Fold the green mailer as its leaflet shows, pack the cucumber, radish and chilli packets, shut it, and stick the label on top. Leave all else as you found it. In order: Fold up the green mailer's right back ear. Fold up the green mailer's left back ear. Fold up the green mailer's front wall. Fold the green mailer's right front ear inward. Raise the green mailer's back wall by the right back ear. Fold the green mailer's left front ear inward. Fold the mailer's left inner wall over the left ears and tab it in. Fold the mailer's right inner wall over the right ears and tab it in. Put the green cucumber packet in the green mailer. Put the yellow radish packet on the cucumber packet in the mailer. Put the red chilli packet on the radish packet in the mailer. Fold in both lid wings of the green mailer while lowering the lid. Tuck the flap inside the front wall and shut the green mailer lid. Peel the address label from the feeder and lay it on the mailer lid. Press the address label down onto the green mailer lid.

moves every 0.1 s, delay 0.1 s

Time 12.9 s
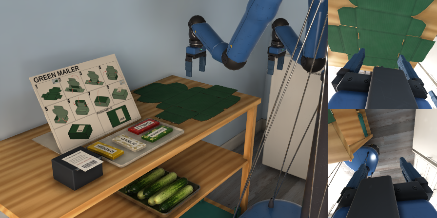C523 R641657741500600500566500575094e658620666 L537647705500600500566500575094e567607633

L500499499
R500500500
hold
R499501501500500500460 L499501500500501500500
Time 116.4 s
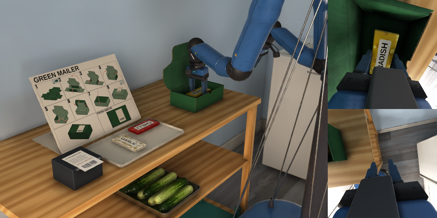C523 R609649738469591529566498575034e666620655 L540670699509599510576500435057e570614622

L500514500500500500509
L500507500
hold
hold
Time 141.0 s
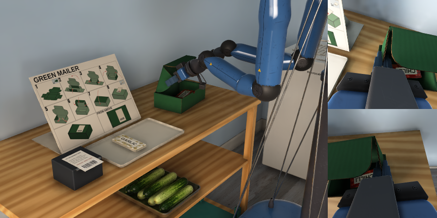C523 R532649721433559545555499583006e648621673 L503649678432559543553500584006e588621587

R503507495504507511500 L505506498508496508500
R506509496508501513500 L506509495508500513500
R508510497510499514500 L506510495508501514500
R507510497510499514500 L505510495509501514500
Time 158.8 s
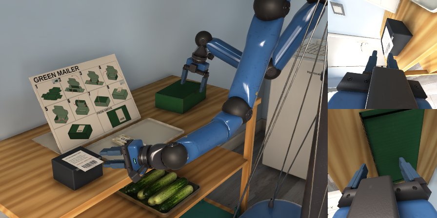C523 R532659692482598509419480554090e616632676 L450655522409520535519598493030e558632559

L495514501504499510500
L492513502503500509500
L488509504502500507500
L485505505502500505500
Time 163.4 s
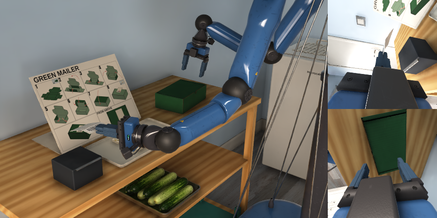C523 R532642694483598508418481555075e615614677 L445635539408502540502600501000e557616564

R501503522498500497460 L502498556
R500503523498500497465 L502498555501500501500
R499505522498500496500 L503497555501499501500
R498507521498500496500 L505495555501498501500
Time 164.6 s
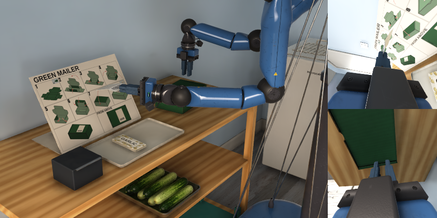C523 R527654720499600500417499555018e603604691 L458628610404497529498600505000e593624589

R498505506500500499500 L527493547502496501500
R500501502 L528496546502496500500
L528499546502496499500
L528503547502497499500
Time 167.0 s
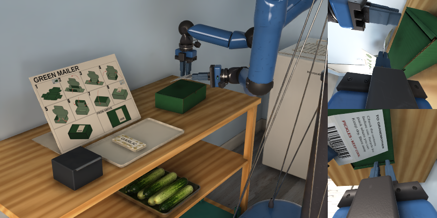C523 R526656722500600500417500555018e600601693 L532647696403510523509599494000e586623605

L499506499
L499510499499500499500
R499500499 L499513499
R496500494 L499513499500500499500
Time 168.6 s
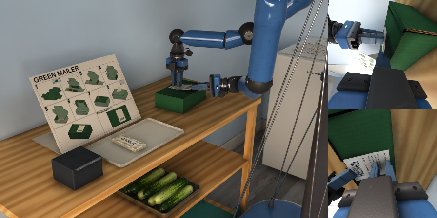C523 R515662706500600500417500555019e592595687 L532659695403513522512599492000e586622608

L501496499
R500506500 L502497499
hold
L500501500
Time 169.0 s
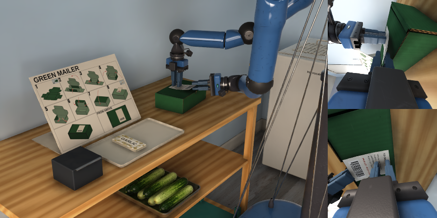C523 R515662706500600500417500555018e592595687 L533658695403513522512599493013e587623607

hold
hold
hold
L504499499499500499500
L509496497
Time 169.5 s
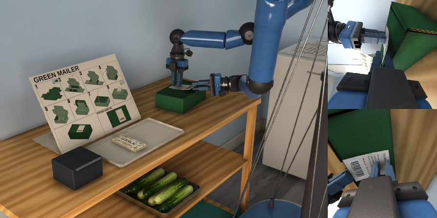C523 R515662706500600501417499555018e592595687 L533658695403513522512599493014e587623607

L512495492498500497500
R501504500 L512494487497500495500
R501499500 L506493481497500495500
R502493499 L500493479498500497500
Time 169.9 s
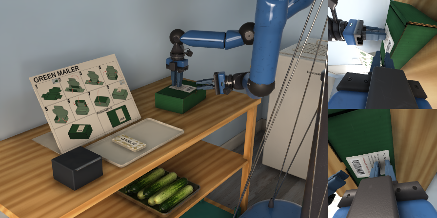C523 R515662706499600500417499555018e592595687 L538656691404518522516598489014e587624602

R508488495 L497494482498500498500
R515487490 L498495487
R521492487 L500496493
R523498486 L501499497500500500500
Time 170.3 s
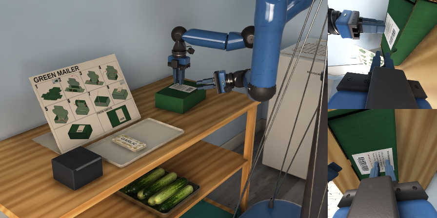C523 R518658704500600500417500555018e596600685 L537653683405523521520597486014e586624593

R520506488
R514512491 L500500501
R507512495
R502509498
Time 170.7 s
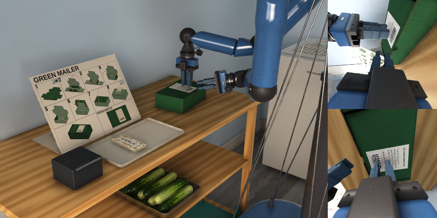C523 R527660699500600500417500555018e604607682 L537653683405523521520597486014e586624592

R500507500
R500506500
R501505500
hold
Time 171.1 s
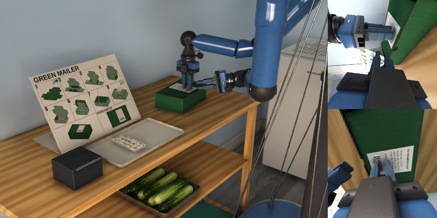C523 R527663698500600500417500555018e605607682 L537653683405523521520597486014e586624592

hold
hold
hold
L499501500
hold
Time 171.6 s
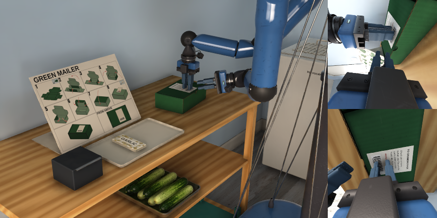C523 R527663698499600500417499555018e605608682 L537653683405522521520597487014e586624592

hold
L499500501
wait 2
R501494500 L498496492500500499500
R502483502500500500500 L496492482499500498500
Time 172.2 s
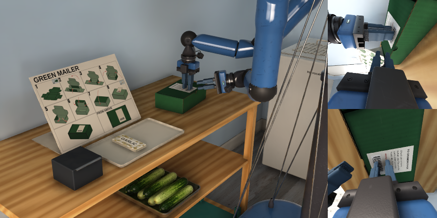C523 R527663698499600500417499555018e605608682 L537653683405522521520597487014e586624592

R510474511501500503500 L494487472
R522472521503500505500 L492483464499500499540
R531477529505500507500 L490483461499499499540
R534484534506500509540 L488484461500499500540
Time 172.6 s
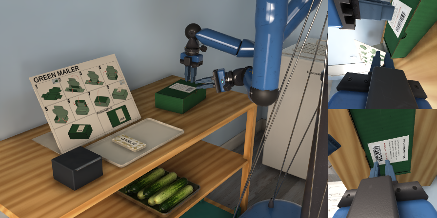C523 R532653703495600502417495555018e610611682 L534648671406525521523596485014e585624580

R535488536506500509540 L485485462500500500540
R535488536506500508540 L484487464500500500540
R534487535506500508540 L487490470500500500540
R533487533506500508540 L492492478500500501540
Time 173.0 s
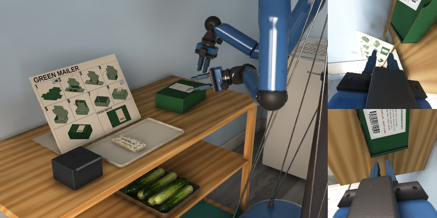C523 R547647718482598511418479554020e627618683 L528642655406527521524596485039e587620563

R527490527505500507540 L496495489500499501540
R519493520503500505540
R510497511502500502536 L500500501500500500500
hold
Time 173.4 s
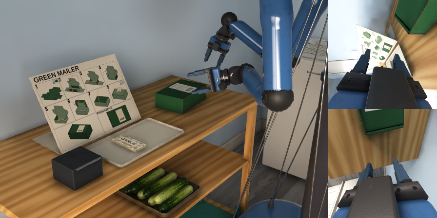C523 R560642731471594518422466552071e638622682 L525639649406526520523596485079e589618557

hold
hold
hold
hold
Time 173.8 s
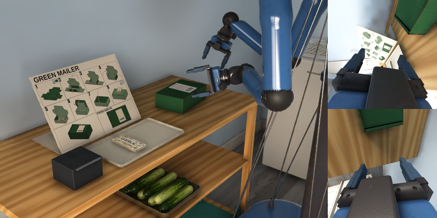C523 R560642731471594519421466551094e638622682 L525639649406526521523596485093e589618557

L500500500
hold
hold
hold
hold
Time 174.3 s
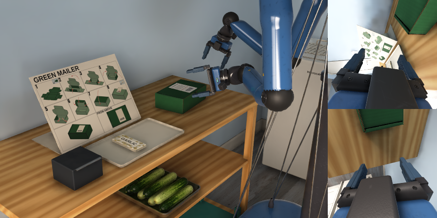C523 R560642731471594519421466552094e638622682 L525639649406526521523596485093e589618557

hold
L501500499
hold
hold
hold
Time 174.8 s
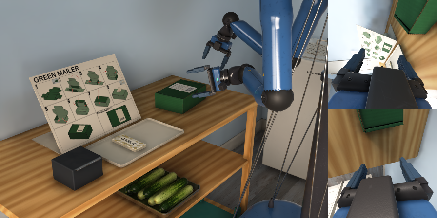C523 R560642731471594519421466552094e638622682 L525640649406526521523596485093e589618557

hold
hold
hold
hold
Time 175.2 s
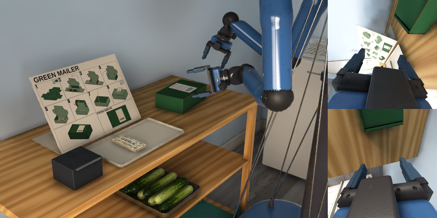C523 R560642731471594519421466552094e638622682 L525640649406526521523596485093e589618557

hold
hold
hold
hold
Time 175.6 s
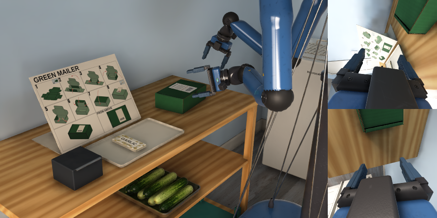C523 R560642731471594519421466552094e638622682 L525640649406526521523596485093e589618557

done
